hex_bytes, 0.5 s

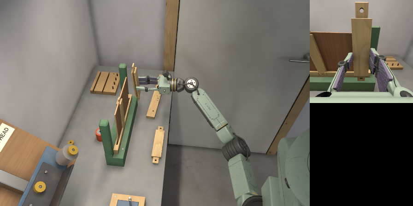R -58 847 970, -99 9 11, 11 -1 99, 44. Base. Camera 1059, 1 71 71, 100 -1 0

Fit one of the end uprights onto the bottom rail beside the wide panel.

8128898E08088E280ABFA800800800
